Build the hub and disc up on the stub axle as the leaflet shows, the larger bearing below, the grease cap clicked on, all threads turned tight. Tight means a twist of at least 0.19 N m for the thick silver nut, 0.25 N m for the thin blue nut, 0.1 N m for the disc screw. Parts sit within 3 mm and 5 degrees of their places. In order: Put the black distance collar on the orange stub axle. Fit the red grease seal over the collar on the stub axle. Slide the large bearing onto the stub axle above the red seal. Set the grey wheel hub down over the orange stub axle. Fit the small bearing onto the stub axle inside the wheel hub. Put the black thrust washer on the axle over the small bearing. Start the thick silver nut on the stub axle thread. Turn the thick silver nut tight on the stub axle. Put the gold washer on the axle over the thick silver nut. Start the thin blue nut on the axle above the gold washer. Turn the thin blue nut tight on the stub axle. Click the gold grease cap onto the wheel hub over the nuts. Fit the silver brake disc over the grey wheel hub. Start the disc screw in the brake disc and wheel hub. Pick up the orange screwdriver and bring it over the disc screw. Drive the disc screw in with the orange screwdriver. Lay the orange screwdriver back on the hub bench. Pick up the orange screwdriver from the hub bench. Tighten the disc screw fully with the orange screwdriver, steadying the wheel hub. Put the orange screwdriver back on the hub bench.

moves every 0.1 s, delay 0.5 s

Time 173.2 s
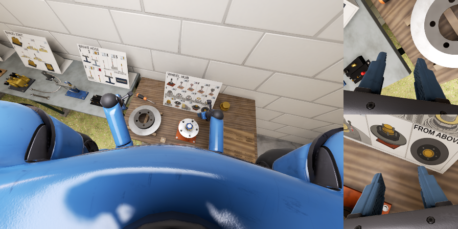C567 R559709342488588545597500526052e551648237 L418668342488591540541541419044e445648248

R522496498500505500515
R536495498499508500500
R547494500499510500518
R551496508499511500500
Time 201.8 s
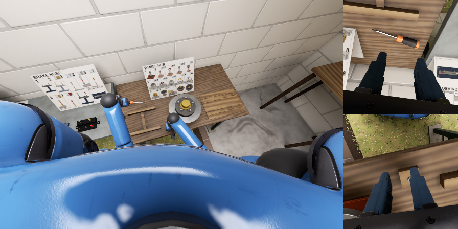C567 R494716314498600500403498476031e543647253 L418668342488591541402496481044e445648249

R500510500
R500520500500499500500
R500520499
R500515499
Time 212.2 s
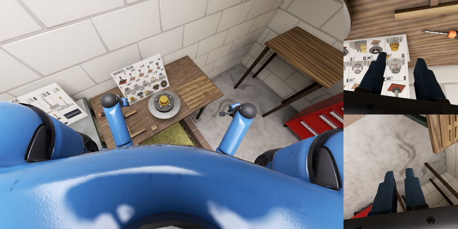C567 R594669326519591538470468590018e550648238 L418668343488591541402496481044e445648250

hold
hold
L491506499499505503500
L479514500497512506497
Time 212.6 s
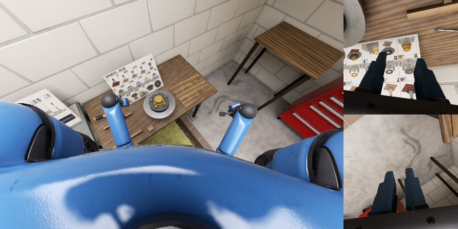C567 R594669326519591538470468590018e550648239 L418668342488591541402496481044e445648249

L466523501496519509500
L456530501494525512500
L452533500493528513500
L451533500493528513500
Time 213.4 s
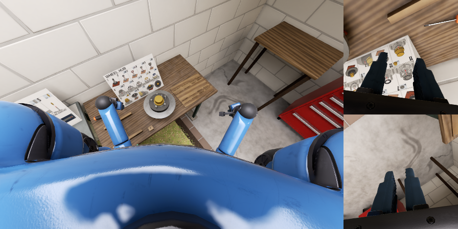C567 R594669326519591538470468590018e550648239 L404678343488592538402483509041e444649252

L451533500492528512500
L454531500493527511500
L465523500495521509500
L476515500496514506500
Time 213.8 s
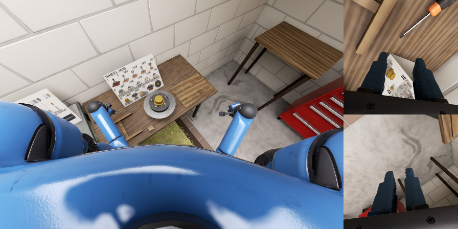C567 R594669326519591538470468590018e550648239 L382693343486593535420468552041e438648259

L488507500498507504500
hold
L501500499500500500500
hold
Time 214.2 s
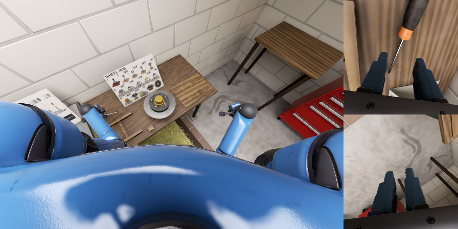C567 R594669326519591538470468590018e550648239 L361708343484594531456465583041e427645269

L500501500500500500500
L499507502
L497513504500501500500
L496517505500502500500
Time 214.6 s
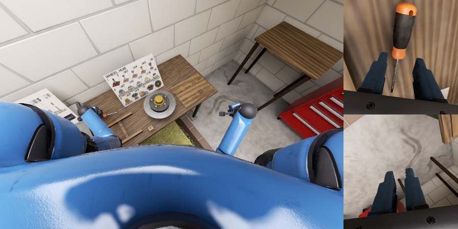C567 R594669326519591538470468590018e550648239 L354712343483594530470466589041e422643272

L497520505
L497518505
L497515505
L498513504
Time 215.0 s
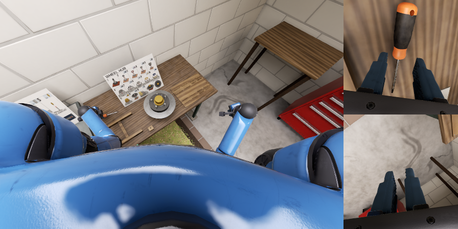C567 R594669326519591538470468590018e550648239 L354715344483594530470466589041e421643273

L499511503
L499505502
hold
hold
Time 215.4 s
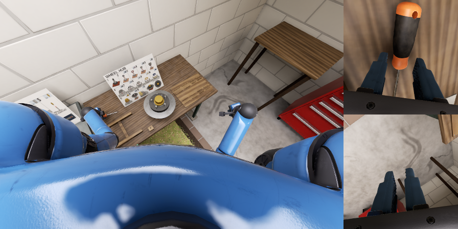C567 R594669326519591538470468590018e550648239 L353723346484594530471466589041e417640277

L499502500500500500460
hold
hold
hold
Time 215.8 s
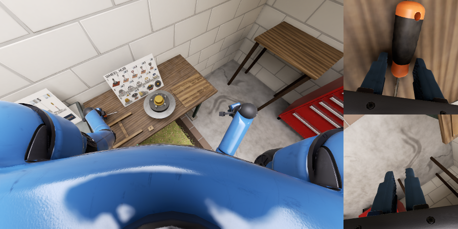C567 R594669326519590538470468590018e550648239 L352726347484594530471466589041e415639280

hold
hold
hold
hold
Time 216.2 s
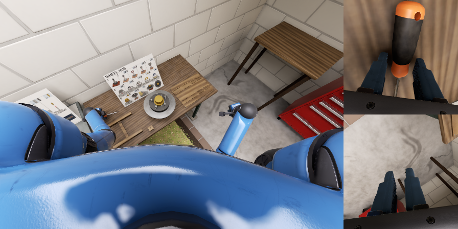C567 R594669326519591538470468590018e550648239 L352726347484594530471466590030e414639280

R490498505498492497505 L499489500
R480497510496482494515 L501477501501498500500
R470495514495473491500 L512468503506489494500
R463494517494466488525 L523463505511479488500
R461494518494463487500 L531465506514473483500
R460494518494463488520 L535470508515469479500
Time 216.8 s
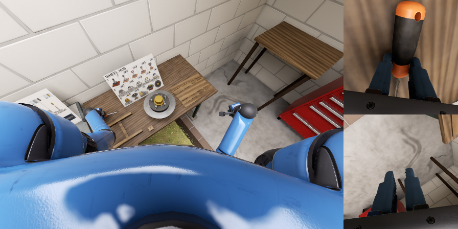C567 R594669326519591538469469590018e550648239 L352726347484594530471466590028e415640279

R459494519494463488500 L536472509515468477500
R460493520494463488505 L536472509514469475500
R459493520494463488500 L536472508513470473500
R460494519495463488500 L536472508512471472500
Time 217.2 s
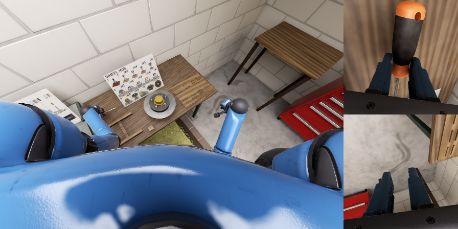C567 R579666333516591538429484568040e552649242 L359712349487592538448461576028e424644271

R460494518495462488500 L536472508511472471500
R460493518495462488500 L536471508510473470500
R460493518495462489500 L537471508509474468500
R459494519494462489500 L537472508508475466500
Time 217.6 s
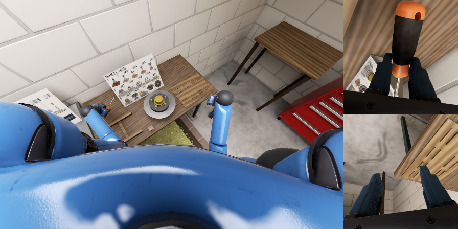C567 R564664341513592538403503526058e552648249 L373701352496586551412472539028e431647265

R460494518493463489500 L536474507507477465500
R460494518493463489500 L537475507506478465500
R460494518493462490500 L538477508504479464500
R460493517492462491500 L539479508504481463500
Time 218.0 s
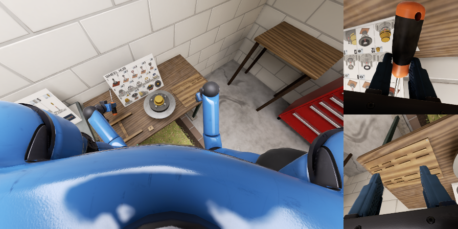C567 R543661351509593536411523461058e548646263 L391686355507574567402518490028e440648256

R461493517492462492500 L540482507504482462500
R461494517492462493500 L541483507503484461500
R460494517492462494500 L542485507502485461500
R460493517492462495500 L542488507501487461500
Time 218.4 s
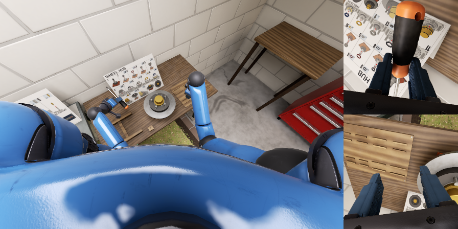C567 R525658359506595529452529417058e541641277 L408675359518561577434566463028e446648249

R461493517492461496500 L543490507500489460500
R461493516492461497500 L544491507499491459500
R461493517493461498500 L544491507498493458500
R462494516494463499500 L544491507497494458500
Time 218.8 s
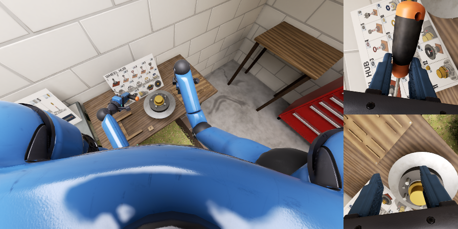C567 R510656366504598521503521402058e534634287 L423668361526547585485588456028e449648244

R470495513495470500500 L543491507497496459500
R478496509496478501500 L543491507497498459500
R489498505498489501500 L542492511496500462500
R498499501500497501500 L539493515496501468500
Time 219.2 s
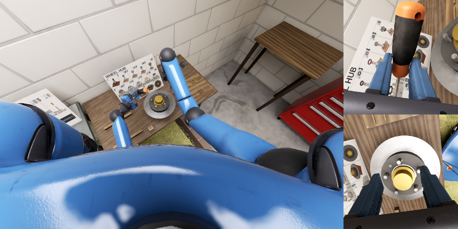C567 R490653375501600507565505424058e521617304 L445662365535527590553574458028e449647236

R501499500 L530496520498501480500
L521498523499501492500
L513499523
L509499519
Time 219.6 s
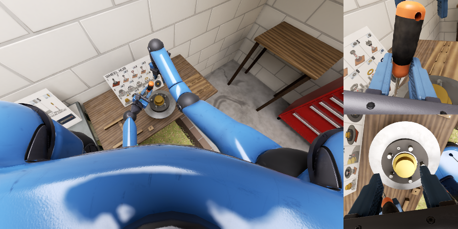C567 R479651380500600500589500455058e516606310 L462659368540510591586532459028e446647235

L504499510
hold
hold
hold
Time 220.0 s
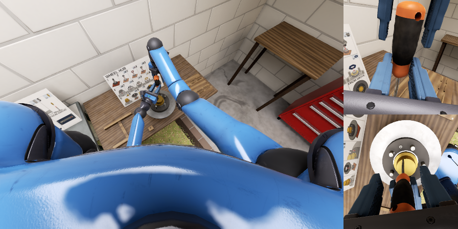C567 R478651380500600500590501457058e515605311 L476657376543500590590500457028e443648244

R501502501500500498487
R502504503499500497460
R501503503499500498460
R501501501500500499460
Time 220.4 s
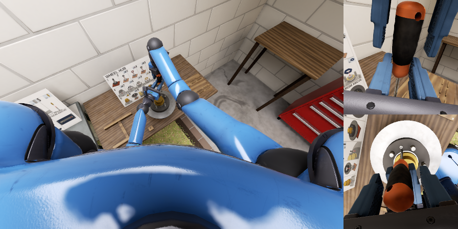C567 R478651380500600500590501457058e515605310 L478657381543501590590500457028e444648249

R500499500500500500460
R501499499500500500466
R501499499
L500500500
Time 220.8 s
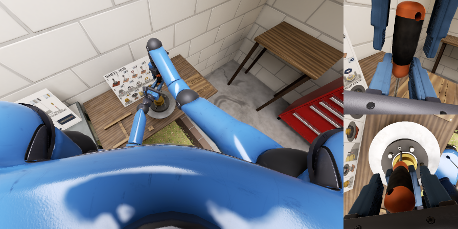C567 R478652381502600499590498457051e514602312 L478657381543500590590501457028e444648249

hold
hold
L500500500500500500518
hold
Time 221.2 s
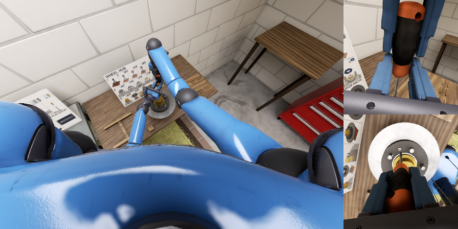C567 R478652381502600499590498457034e514602311 L478657381543501590590501457028e444648249

hold
hold
hold
hold
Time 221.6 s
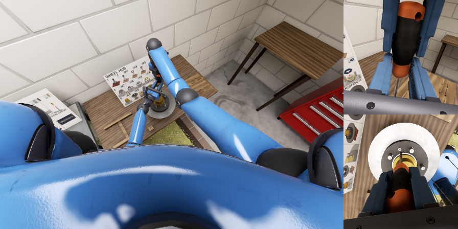C567 R478652381502600500590498457034e514602311 L478657381543500590590501457028e444648249

hold
hold
R498499499501515502500 L496499492
R496499498502530503500 L492499482
R498500498501535501500 L488500474
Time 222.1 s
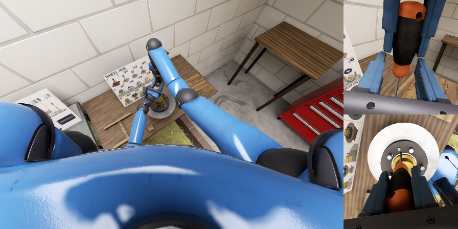C567 R478652381503600499590497457034e514602311 L478657381543500590590501457046e444648249

R499500499500532500500 L486499469
R499504500500519500500 L488499473
R500511499500507500500 L491499482
R500516500 L496499491
R500517501
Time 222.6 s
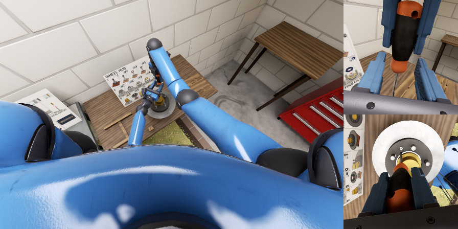C567 R477652381500600500574500433034e515604310 L476657376543501590590501457046e443648242

R500514501
R500511500
R500506499
hold
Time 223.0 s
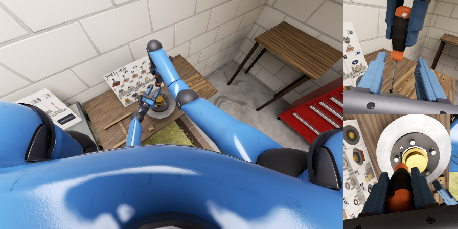C567 R477656381500600500555500416034e515604311 L471657366543501590590501457046e444647234

hold
L500500500
hold
R502500500
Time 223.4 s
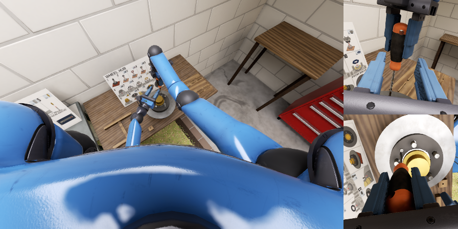C567 R477661381500600500555500417034e515604310 L471657366543500590590501457046e444647233

R503501499
hold
R501500499
R501502500
R501505500500499500500
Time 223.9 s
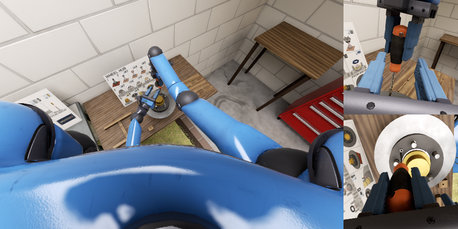C567 R477662381500600500555500417034e515605310 L471657366543500590590501457046e444647234

R500506500
R500505500500504500500
R500503500500524500500
R500504499500544500500
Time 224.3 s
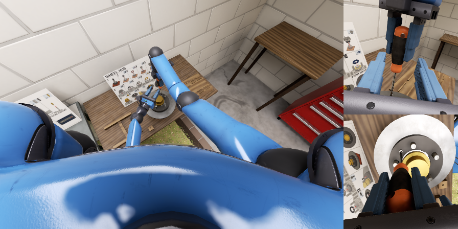C567 R478662381500600500555500417034e515606310 L471657366543500590590501457046e444647234

R500504500500553500500
R500504500500555500500
R500504501500555500500
R500504501500555500500
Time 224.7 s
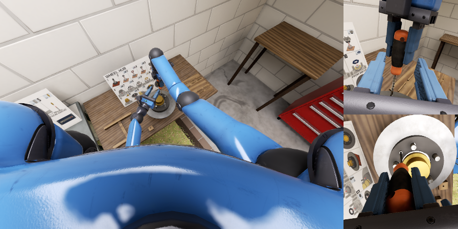C567 R478664381500600500549500413034e515605310 L471657366543500590590501457046e444647234

R500504501500555500500
R500504501500555500500
R500504501501556500500
R500504500501556500500
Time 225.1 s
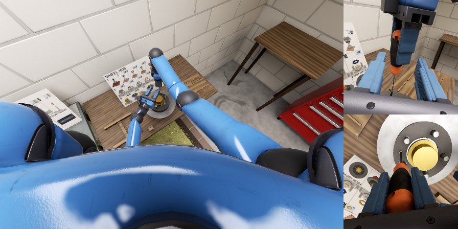C567 R478664381501600500483500401034e515605311 L471657366543500590590501457046e444647234

R501504501501555500500
R501504501500555500500
R501504501500555500500
R501504501501555500500
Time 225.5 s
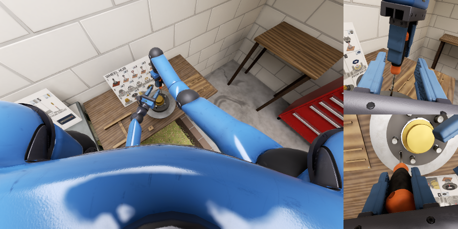C567 R478664381500600499416500446034e515604312 L471657366543500590590501457046e444647234

R501504500501556499500
R501504500500555499500
R501504501500555499500
R501504500500555500500
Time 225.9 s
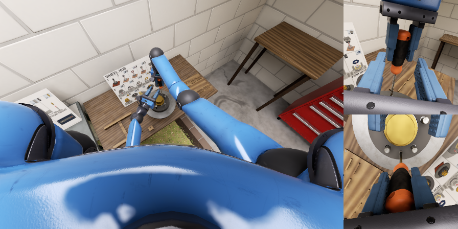C567 R478664381499600499404500527034e515604311 L471657366543500590590501457046e444647234

R501504500500555500500
R501504500500556499500
R501504500500556499500
R501504500500551499500
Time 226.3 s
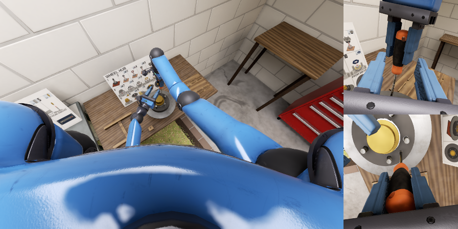C567 R478664381499600499465500594034e516605311 L471657366543500590590501457046e444647234

R501504500500532499500
hold
R501504500500502500500
hold
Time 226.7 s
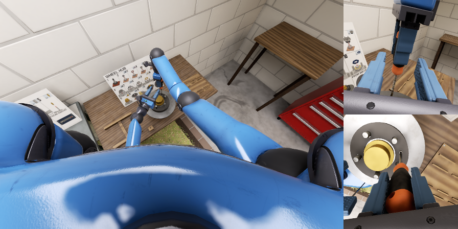C567 R478664381498600500547501588034e516606310 L471657366543500590590501457046e444647234

R501503500
R500497500
R500492500500496500500
R500492500500476500500
